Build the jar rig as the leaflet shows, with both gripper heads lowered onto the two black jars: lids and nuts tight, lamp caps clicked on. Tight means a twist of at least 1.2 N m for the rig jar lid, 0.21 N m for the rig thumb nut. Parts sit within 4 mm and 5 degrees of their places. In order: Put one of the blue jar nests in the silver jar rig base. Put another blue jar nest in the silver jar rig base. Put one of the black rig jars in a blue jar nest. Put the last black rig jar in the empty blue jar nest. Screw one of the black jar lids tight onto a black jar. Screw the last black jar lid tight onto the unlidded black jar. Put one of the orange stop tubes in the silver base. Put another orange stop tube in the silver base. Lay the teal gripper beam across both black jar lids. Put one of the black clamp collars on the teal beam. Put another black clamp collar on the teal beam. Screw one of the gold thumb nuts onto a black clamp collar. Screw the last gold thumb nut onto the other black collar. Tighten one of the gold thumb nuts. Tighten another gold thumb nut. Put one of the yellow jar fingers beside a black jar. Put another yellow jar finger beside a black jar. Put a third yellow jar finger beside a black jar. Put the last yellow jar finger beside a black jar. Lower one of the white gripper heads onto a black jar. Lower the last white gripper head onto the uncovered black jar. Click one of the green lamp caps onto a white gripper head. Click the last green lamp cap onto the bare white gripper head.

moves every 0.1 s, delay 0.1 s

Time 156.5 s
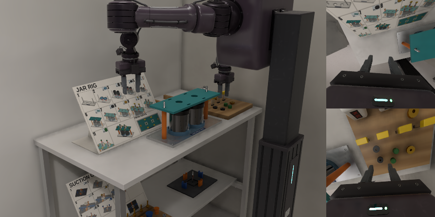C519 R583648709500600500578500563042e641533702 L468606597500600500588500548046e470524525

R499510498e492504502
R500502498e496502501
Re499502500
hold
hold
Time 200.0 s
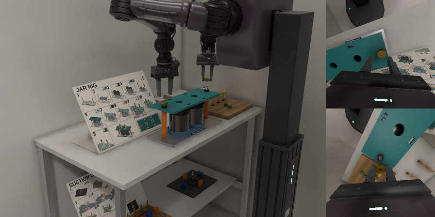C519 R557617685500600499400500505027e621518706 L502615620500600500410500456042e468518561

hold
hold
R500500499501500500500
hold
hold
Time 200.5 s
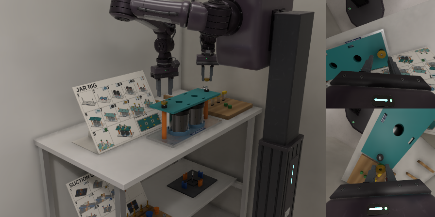C519 R556617685500600500400500505027e621518706 L502615620500600500410500456042e468518561

hold
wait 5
R500503495
R500506491
R501507489
R501507489
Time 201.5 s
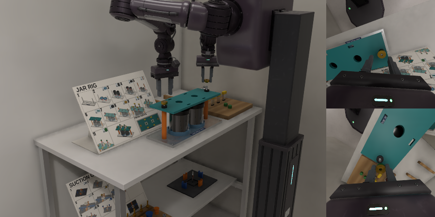C519 R556619684500600500400500505027e619519706 L502615620500600500410500456042e468518561

R500505493
R500503497
R501503499
R501504499
R500503499
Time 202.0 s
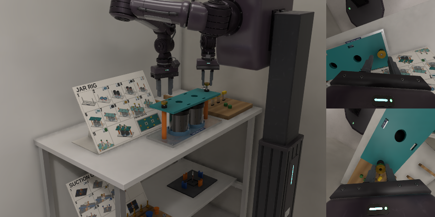C519 R556622681500600500400500505027e618520706 L502615620500600500410500456042e468518561

R500502499
hold
hold
hold
R501502499 L500505498
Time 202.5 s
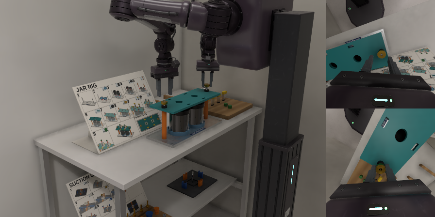C519 R556623681500600500400500505027e617521706 L502615620500600500410500456042e468518561

R501504499 L499511497
R500505499 L499516497
R500505499 L499518498
L500516498
L501511498
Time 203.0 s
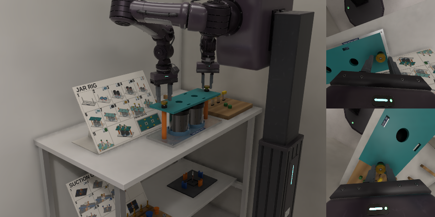C519 R556626681500600500400500505027e617522706 L501623620501600500410500456042e468522561

L500505499
hold
L501500499
L501500499500500500470
hold
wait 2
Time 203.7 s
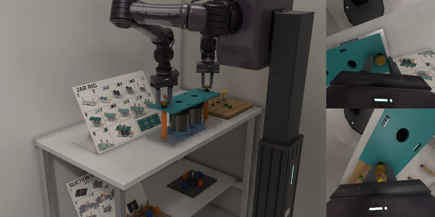C519 R556626681500600500400500505027e617522706 L501626619500600500410500456042e468524562

hold
hold
hold
hold
R500500499500524500500 L500499499500523501500e501494504
R500500499500548500500 L500499499500547501500
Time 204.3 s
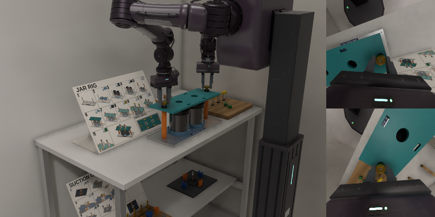C519 R556626681500600500400500505027e617522706 L501625619500600500410500456029e468524562

R500500499500555500500 L500499499501554500500e503488506
R500500499500555500500e498505500 L500499499501554500500
R500500499500556500500 L500499499501555501500
R500500499500556500500 L500499499501555501500
R500500499500556500500 L500499499501555501500e504488507
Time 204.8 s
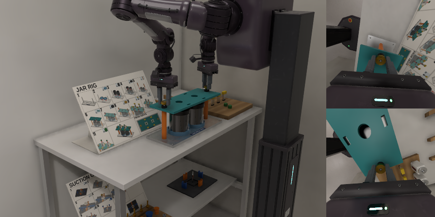C519 R556626681500600500460500592027e618525707 L501626619501600500419500559029e469517565

R500500499500556500500 L500499499501555501500e502493504
R500500500500556500500 L500499499501555501500e501500502
R500500500500556500500 L500499499501555501500
R500500500500556500500e499504500 L500499499501555501500e499501499
R500500500500556500500 L500499499501554500500
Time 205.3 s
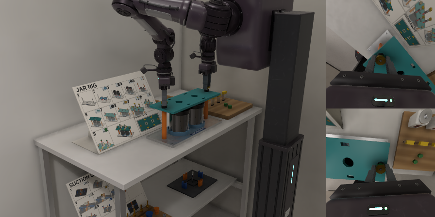C519 R556626681500600500552500585027e619529707 L501626619500600499501501600029e470514567

R500500500500556500500 L500499499501554500500e499502498
R500500500500556500500 L500499499501555500500
R500500500500556500500e499504500 L500499499501555500500e499502498
R500500500501556500500 L500499499501555500500
R500500500501556500500 L500499499501555500500e500500500
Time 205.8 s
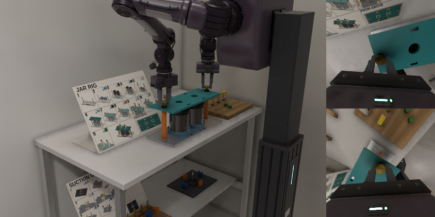C519 R556626681500600500600500495027e620531706 L501626619500600499587501549029e470515567

R501500500500556500500 L500499499501555500500e499502498
R501500499500556500500 L500499499501555500500
R501500499500556500500e498502500 L500499499500555500500e499502499
R501500499500556500500e495495500 L500499499500555500500
R501500499500556500500 L500499499500554500500e499502499
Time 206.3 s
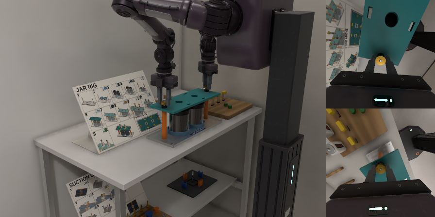C519 R556626681500600500533500406027e621533706 L501626619500600500580500440029e470515566

R501500499500556500500 L500499499500554500500
R501500499500555499500 L500499499501555500500
R500500499500556500500 L501499499501555500500
R500500499500553500514e499503500 L501499499501551501514
R500500499500534500513 L501499499501534501511
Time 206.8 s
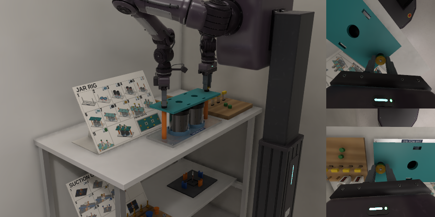C519 R556626681500600500433500426027e621534706 L501626619500600500489500401029e471512568

R501500499500515500500 L501499499500515500500
L501499499500505500500
hold
R500500499
hold
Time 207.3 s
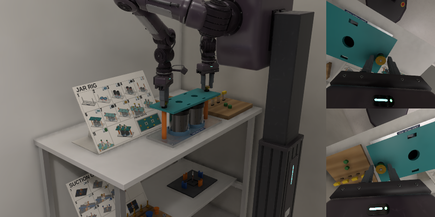C519 R556626681500600500418500443040e622535706 L501626619500600500466500406040e472510569

hold
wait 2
R500499499500476500500 L500500499500476500500
R500499499500451500500 L500500499500451500500
R500499499500443500500e496494501 L500500498500443500500
R500499499501443500500 L500500498500443500500
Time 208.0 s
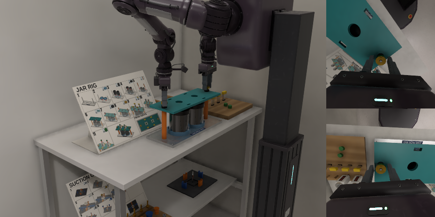C519 R556626681500600499454499411040e621534706 L501626620500600500513500401040e471513568

R500499499501443500500 L500499498500443500500e497511495
R501499498500443500500 L500499499500443500500
R501499499500443500500e495494500 L500499499500443500500
R501500499500443500500 L501500499500443500500
R500499499500443500500 L501500499500443500500
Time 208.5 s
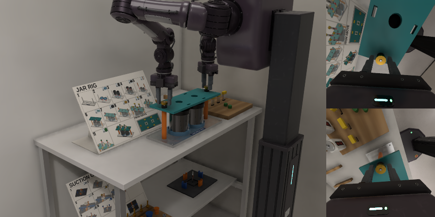C519 R556626681500600500558500418040e620531706 L501625619500600500594500467040e469519564

R500499499500443500500e494494500 L500500499500443500500
R500499499500442500500 L500500499500443500500e499508498
R500499499500442500500 L501500499500443500500
R501499499500443500500 L501499499500442500500
R501500499500443501500 L501499499500443500500
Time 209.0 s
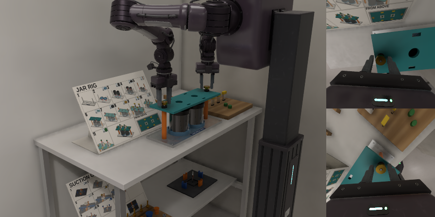C519 R556626682501600500599499515040e618528707 L501626619500600500573500569040e468525562

R501499499500443501500 L500499498500443500500
R501499499500443500500e495493500 L500500499500443500500e500508499
R500499498500443500500 L500500499500443499500e500501500
R500499499500443500500 L500499499500443499500e501499502
R500499499500443500500 L501499499500443500500
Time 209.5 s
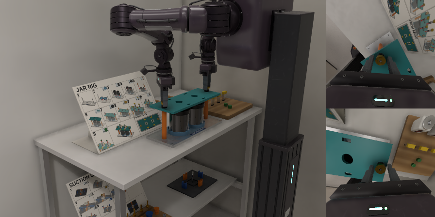C519 R556626681500600500532500595040e618525707 L501626619500600500472500596040e467530560

R501500499500443501500 L501500499500442500500e500500501
R501500499500443501500 L501500498499442500500e500495504
R501499499500442500500 L501499499499443500500
R501499499500442500500 L501499499500443500500e500503500
R500499499500443500500e497499500 L500500499500443500500e500498502
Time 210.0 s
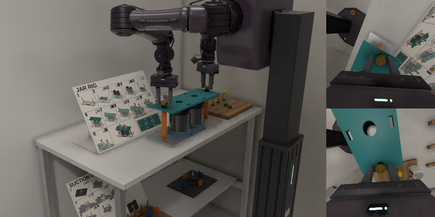C519 R556626681500600500430500571040e616522706 L502626619500600500402500518040e467531560

R500499499500443500500 L500500499500443499500
R501500499500447500472 L500499499500446499472e500505498
R500499499500465500500 L500499498500465500500
R501499499500485500500 L500499499500485500500
R500499499500495500500 L501500499500495500500
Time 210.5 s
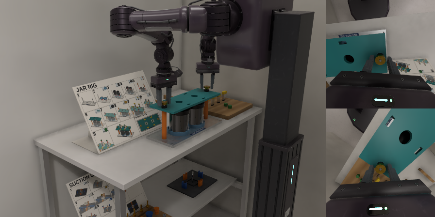C519 R556626681500600499400500493040e615520706 L501626619500600500422500437031e467531559

hold
hold
hold
hold
R500499499500525500500 L500500499500524500500
R500499499501549500500 L500500499500549500500
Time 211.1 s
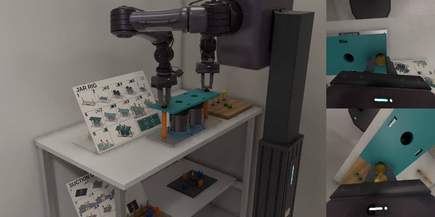C519 R556626681500600499400500491029e615520706 L501626619500600500424500435028e467532559

R500499499501557500500 L500500499501557500500e500490503
R500499499500557500500 L500500499501556500500
R500499499500557500500 L500500499501557501500
R500499499500557500500e500506500 L500500499500557501500e501490506
R500499499500557500500 L500500499500557500500
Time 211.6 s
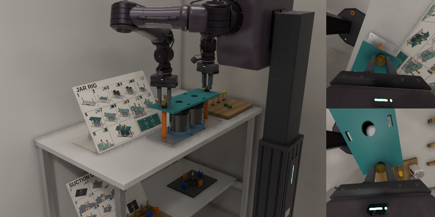C519 R556626681500600500441500580029e617525707 L501626619500600500405500531028e467528560

R500499499500557500500 L500500499501557500500e502488506
R499499499500558500500 L500500499501557501500
R499499499500558500500e498504500 L500500499501557501500
R499499500500557500500 L500500499501557500500
R500499500500557500500 L500500499501557500500
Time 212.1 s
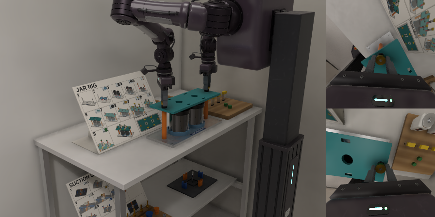C519 R556626681500600500554500584029e619528707 L501626619500600499494501600028e468521564

R500499500501558500500 L500500499501557500500e503487506
R500499500501557500500 L500500499501557500500
R500499500500557500500e500503500 L500500499501557500500
R500499500500557500500 L500500499501556500500e500498500
R500499500501557500500 L500500499501557500500
